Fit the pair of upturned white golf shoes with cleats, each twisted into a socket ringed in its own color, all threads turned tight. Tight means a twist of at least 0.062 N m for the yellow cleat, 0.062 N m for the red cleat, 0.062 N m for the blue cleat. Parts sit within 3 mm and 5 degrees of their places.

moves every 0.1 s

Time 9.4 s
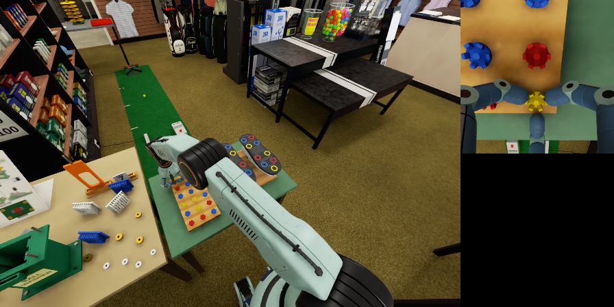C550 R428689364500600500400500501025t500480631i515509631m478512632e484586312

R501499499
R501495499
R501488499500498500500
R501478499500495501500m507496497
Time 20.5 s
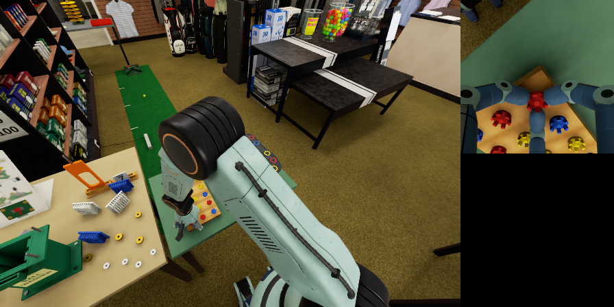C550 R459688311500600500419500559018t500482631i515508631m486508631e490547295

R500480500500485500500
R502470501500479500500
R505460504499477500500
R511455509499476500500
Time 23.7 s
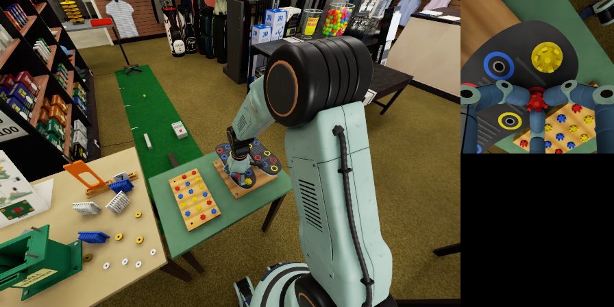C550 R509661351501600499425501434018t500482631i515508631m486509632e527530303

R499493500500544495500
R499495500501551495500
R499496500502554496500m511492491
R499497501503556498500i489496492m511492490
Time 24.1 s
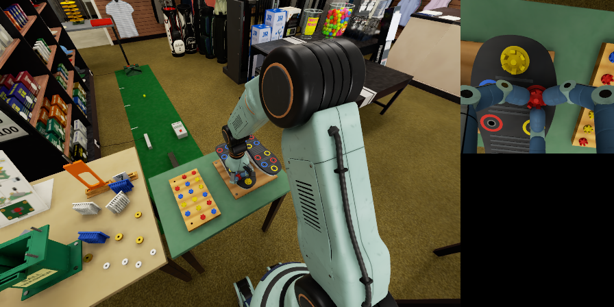C550 R509660351507600497400507500017t500482632i514507632m486509633e526530303

R499498501503556498500
R500498500503555498500
R500498500504555498500
R499498500504554498500
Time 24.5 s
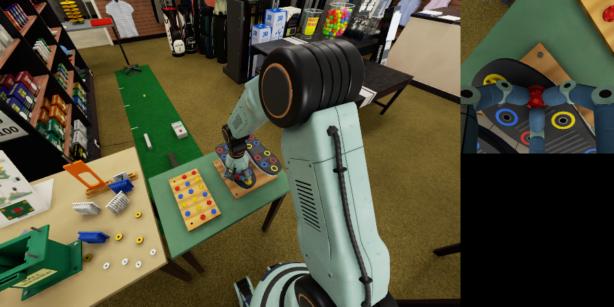C550 R509660351506600497434507574017t500482632i514507631m486508633e526530303

R499498500504555498500
R499499500504555498500
R499499500503554498500
R499499500503555498500
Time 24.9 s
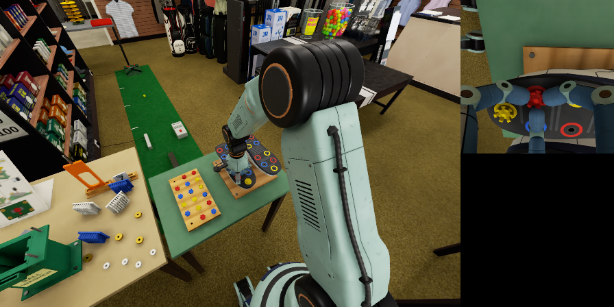C550 R509660351506600497510503600017t500482632i514508631m485508633e526531303

R499499500504555497500
R499499500504556497500
R499499500504555498500i490495493m512492489
R499499500503551498500
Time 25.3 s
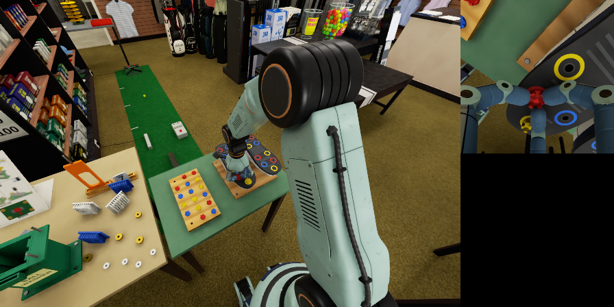C550 R509660351506600497580497561018t500483631i515506632m486511633e526531303

R499499500502533499500t500507496i489497493m511488488
hold
R499500500500502500500i488499493m510486488
hold
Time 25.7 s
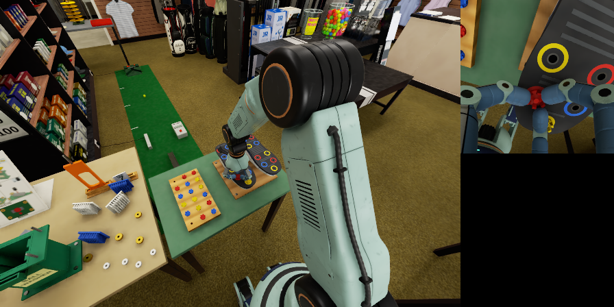C550 R509660351506600497594495535018t500483631i515505631m487512633e526531303

R499499500t500505497i491498495m509491491
R499497500502500504500t500502499i497500498m503496497
R499494499504498506500t500499500i501500500m499501500
R495486495502488505500t500496500i504501500m498502500
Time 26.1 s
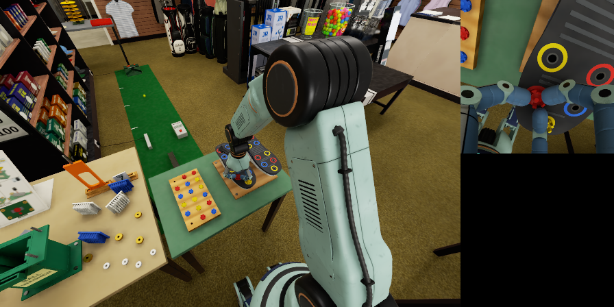C550 R509659351502600500594499535017t500484631i514506631m486512633e527529302

R490481490500477502500t500492501i507504501m494504500
R481482481500470500500i506505501m493502500
R472485472500466500500t500496501i504505501m495500500
R465493464500465500500m497498500
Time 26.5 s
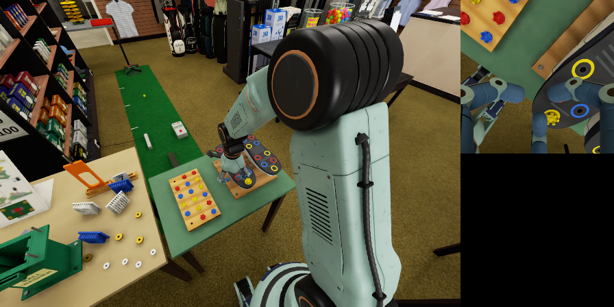C550 R501651343500600500571499571031t500476632i521510632m480514633e527523293

R461504461499465500500
R463521463499465500500i501501500
R468535468499465501500
R478545478499465501500
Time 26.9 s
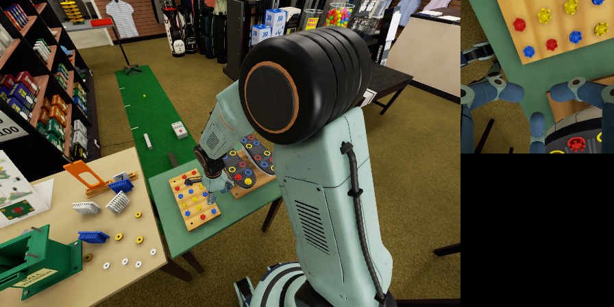C550 R486657329501600500531499595033t500475632i522512632m479513633e517525291

R488548488500465501500
R495543494500465501500
R498534497500466501500
R500523499500470500500
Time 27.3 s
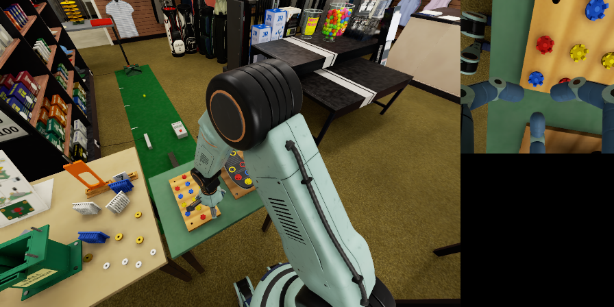C550 R481677324500600500472500596033t500475632i522512632m479513633e507536299

R500514500500476500500
R500506500500487501500
hold
R500500500500500500500
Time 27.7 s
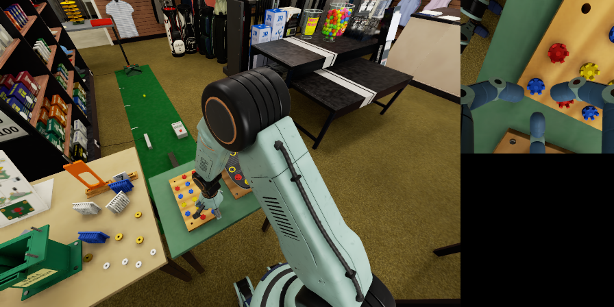C550 R481681324500600500451500587033t500475632i522512632m479513633e506539301

R500500500
hold
R500501500
R500508500
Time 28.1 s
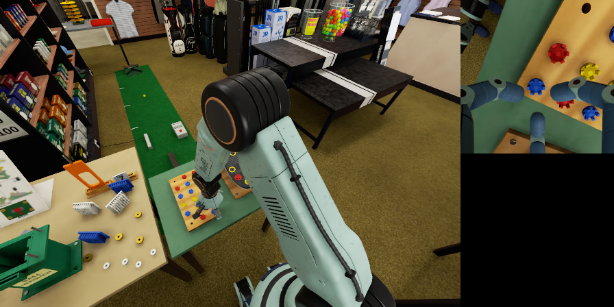C550 R481682324500600500452500587033t500475632i522512632m479513633e505539301

R500516500
R500517501
R500513501
R500509500
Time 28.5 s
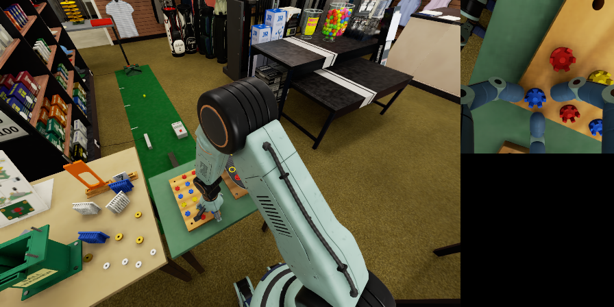C550 R481688324500600500452500587033t500475632i522512632m479513633e503544304

R500506500
R500504500
hold
Ri500501501
Rm499500501
Rt500505501i496499501m504498501
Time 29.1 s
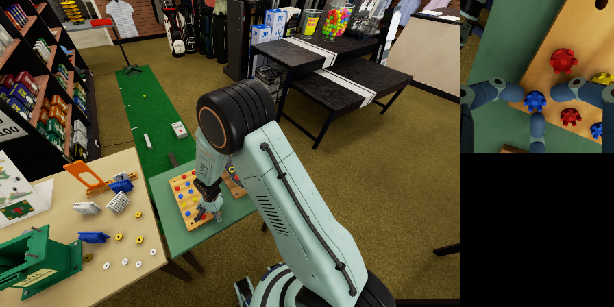C550 R481689324500600500452500587033t500476632i522512632m479512632e502545305

Rt500505500
Ri496498500m504498500
Rt500503500i496497500m504497500
Rt500498500i496497500m504497500
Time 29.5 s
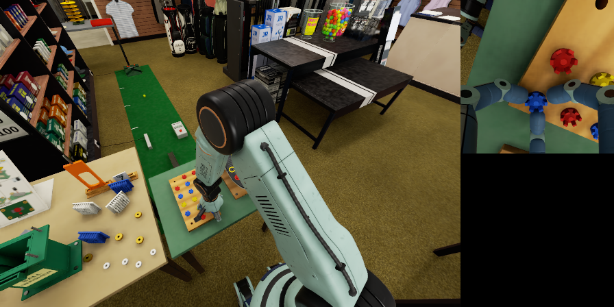C550 R481689324500600500452500587023t500480632i517510632m484510632e502545305

Ri496498500
Ri498499500m499500500
Rt500504498i497499498m503499498
Rt500507497i493497495m507496495
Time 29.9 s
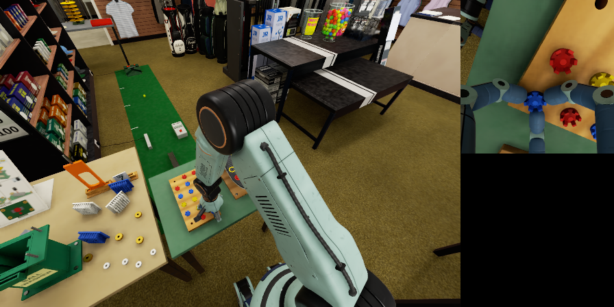C550 R481689324500600500452500587021t500480632i515508632m484509632e502545305

Rt500509496i490495493m511494493
R501500500
R500497500
R500492500500498500500i491495495
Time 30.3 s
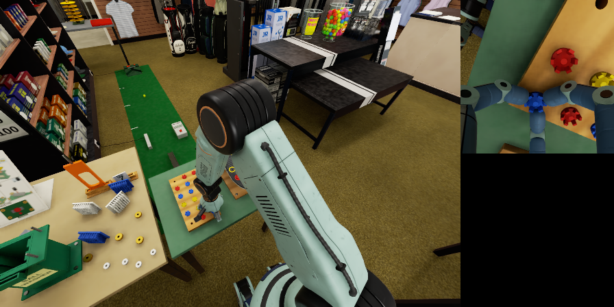C550 R481689324500600500452500588019t500481632i514508631m485509631e502545305

R500484500500493500500t500504498i494497497m506496496
R501475500500487500500
R502464502500484500500
R505456505499484500500
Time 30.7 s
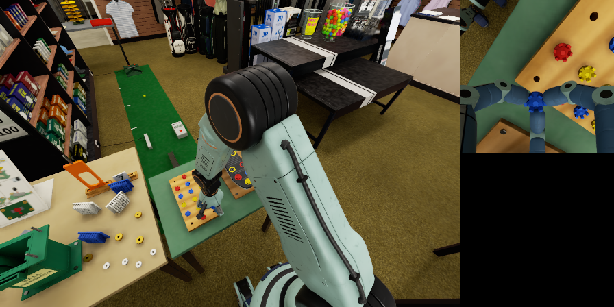C550 R482676325500600501435499576019t500481632i514508631m485509631e507537300

R511451510499484500500m507495496
R518450516500484500500t500505497i493496495m508495495
R527458523500484500500t500506497i492496495m509494495
R534467530499484500500t500507496i491495494m510494494
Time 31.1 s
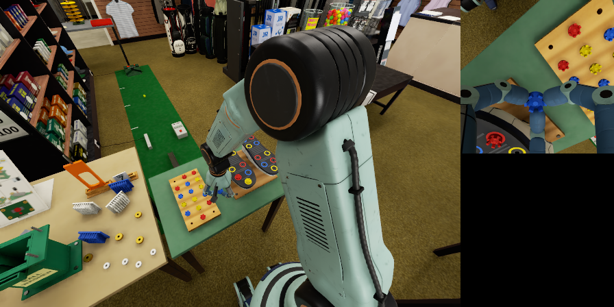C550 R492656333499600500419499558019t500481632i514508631m486509632e520525292

R539478535499484499500
R543487537500484499500
R542495536501484500500
R539500534501484500500
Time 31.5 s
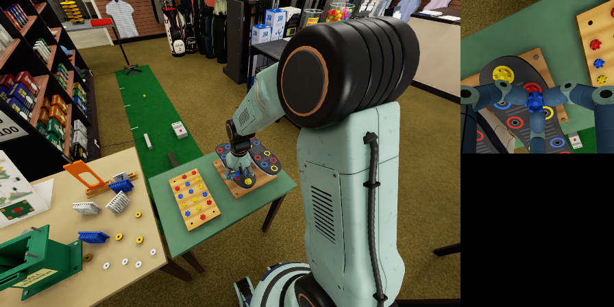C550 R510651348499600500407499537019t500481632i514508631m486509632e530523294

R533504529500484499500
R526505523500484499500
R517505516501483500500
R510505509501485500500
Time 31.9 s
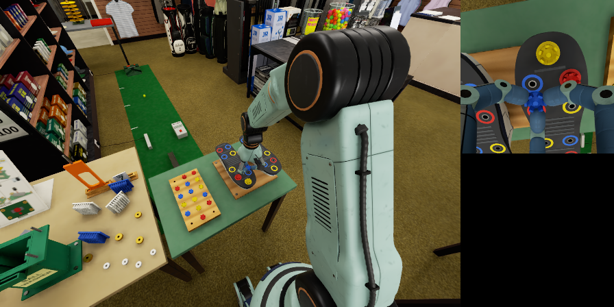C550 R520653357499600500401499513019t500481632i514508631m486509632e534526300

R505503503500491499500
R501501501500497499500t500504498i494498497m506496496
R499500500
hold
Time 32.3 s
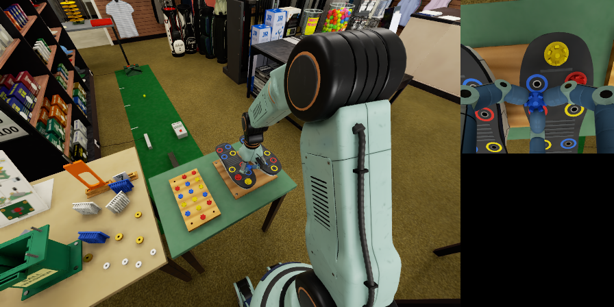C550 R520653358500600500400500508019t500481632i514508631m486509632e534527302

hold
hold
R500508499t500505497i493497496m508495495
R500515498t500506497
R499516499
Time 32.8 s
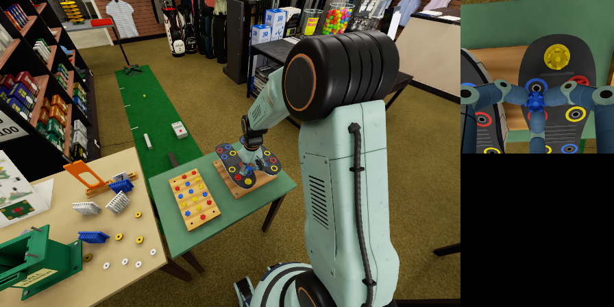C550 R520656357500600500400500508019t500481632i514508631m486509632e534528303

R499513500
R500510500m508494494
R501507500500501500500
R500504500500508500500
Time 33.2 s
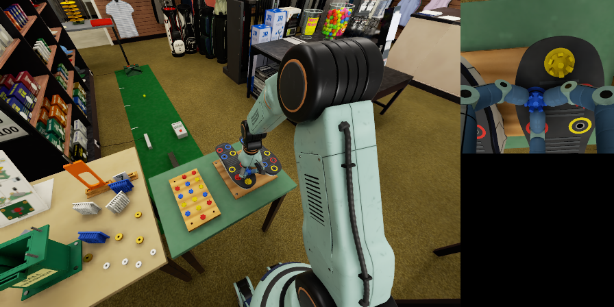C550 R520661357500600500400500509019t500481632i514508631m485509632e533531306

R500501500500516500500t500506496i491496494m510494493
R500497500498526500500t500507496i490495494m511493493
R500493501497536501500t500508495i489494493m512492492
R500493501496545500500m512492491
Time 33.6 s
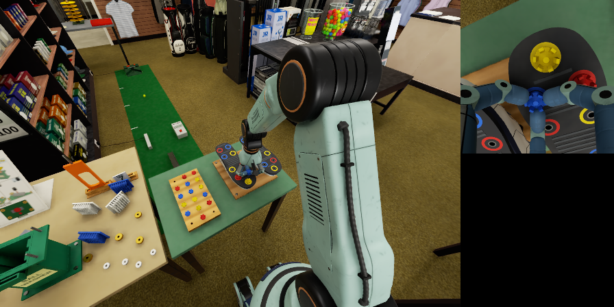C550 R520661357499600497411501545018t500481632i514508632m486509633e533531306

R500495501496551499500
R500495501497554498500
R500495500498554497500
R500496500498555497500
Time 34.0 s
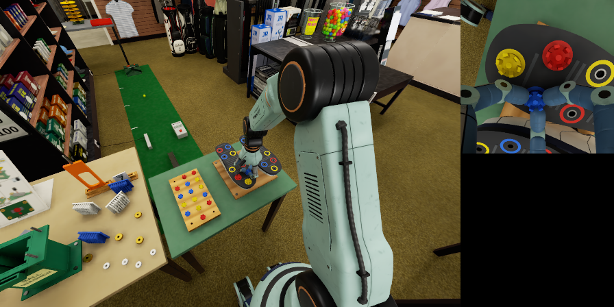C550 R520661357498600494470505595018t500481632i513508632m486509633e534532307

R500496500499555496500i489495492m512491489
R500496500499556496500
R500496500499556496500
R500496500498555496500m513491488
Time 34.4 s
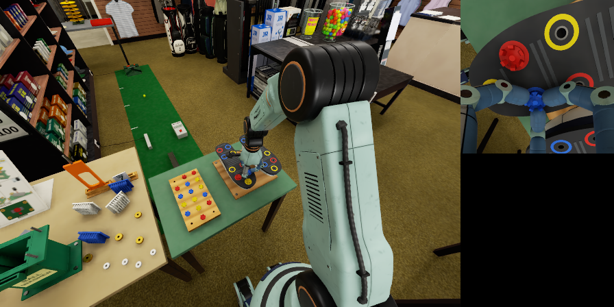C550 R520661358497600494551507586018t500482632i513508632m485510634e534532307

R500496500498554496500
R500497500498555496500m513490487
R499497500498555496500t500507496i490495493
R499496500498555495500m513489487
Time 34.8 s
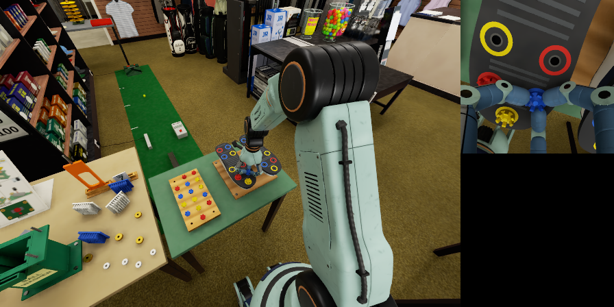C550 R520661358496600494597505522018t500482631i513508632m485511634e534532308

R499496499498555495500
R499497500498555496500i489496492m513488486
R499498500498551496500i487497491
R499498501499532497500
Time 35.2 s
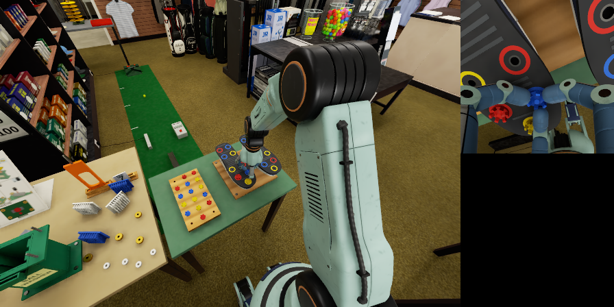C550 R521660358497600493583499445018t500483631i516506633m488513633e534532308

Ri485499490m510485487
R499498500500502499500t500505497
Ri484500490m509483487
R499499500500500500500
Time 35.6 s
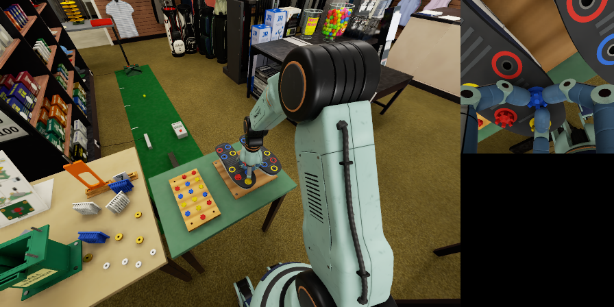C550 R521660358497600494577498436018t500483631i515506633m488513633e534532307

hold
hold
R499497500503500498500t500504498i490497494m509488490
R497493500506498497500t500501499i496500498m503495497
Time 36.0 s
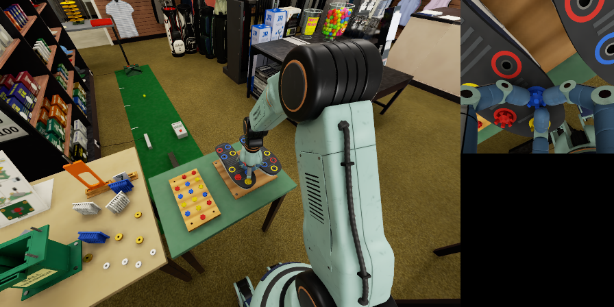C550 R521660358499600497577499437018t500482632i514508632m487513633e534531307

R492486500505488498500t500499500i502500501m499501500
R485479500503477500500t500496500i504500500m498503500
R474479498500470500500t500493501i509504500m491505501
R463481498499466500500t500494501i507505500m492502501
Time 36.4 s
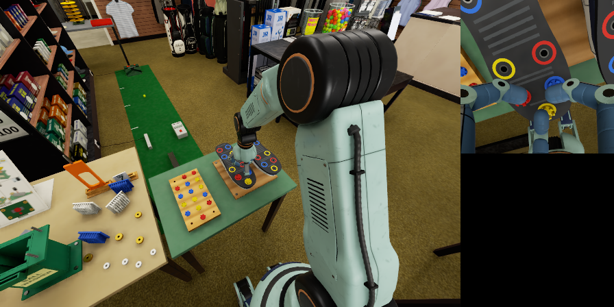C550 R512651357500600500595500468027t500478632i519509632m484514632e531527301

R454486498500465500500m493499500
R450492497500465501500t500498501
R448498497500465501500
R449504498500465500500
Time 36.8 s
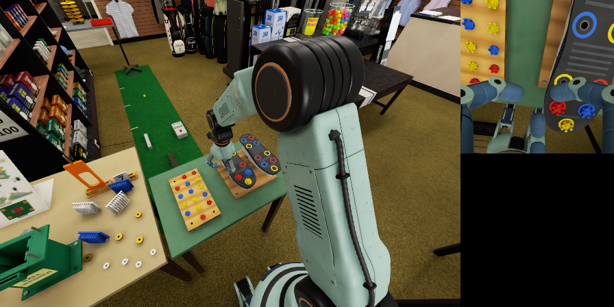C550 R490649356500600500598500520034t500475633i522512632m479513633e523529299

R451511498500466500500m500499500
R452517498499466501500
R457525498499465501500
R464534498500465501500
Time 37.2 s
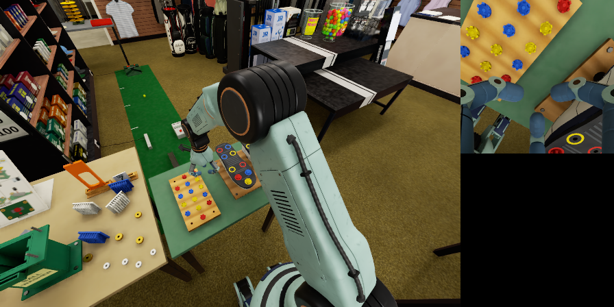C550 R470658356501600500574500567034t500475633i522512632m479512632e511537303

R474542499500466501500
R483546499500465501500
R491542499500465501500
R497533500500466501500
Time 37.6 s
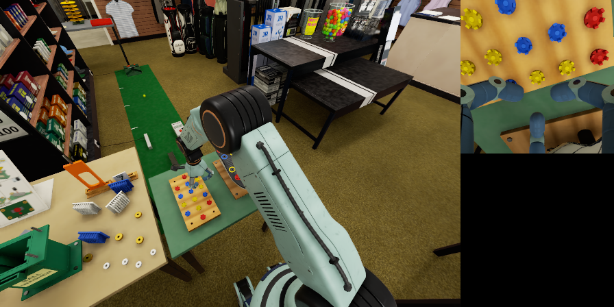C550 R464674355501600500536500593034t500475633i522512632m479512632e503550309

R500523500500470501500
R500514500500477501500
R500507500500486501500
hold
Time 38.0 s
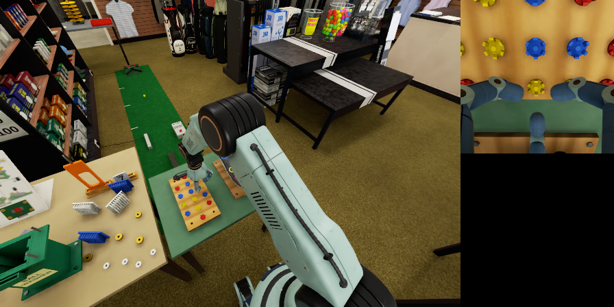C550 R464681355500600500501500600034t500475633i522512632m479512632e501555312

hold
hold
R501508500
R501516500
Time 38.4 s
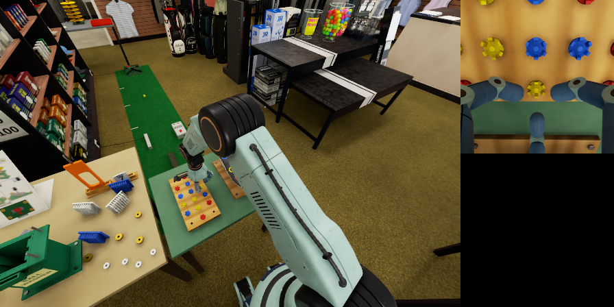C550 R464684355500600500501500600034t500475633i522512632m479512632e501555312

R500517500
R500513501
R500510500
R500506500
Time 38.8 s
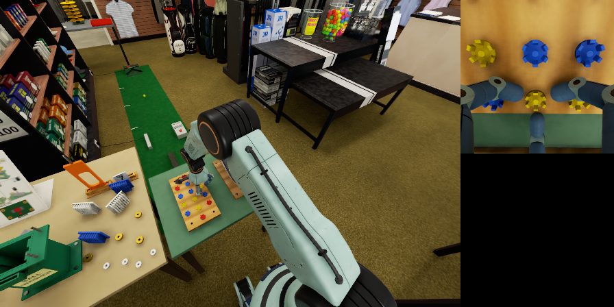C550 R464689355500600500501500600034t500475633i522512632m479512632e499560314

hold
hold
Rt500505500i496498500m504498500
hold
hold
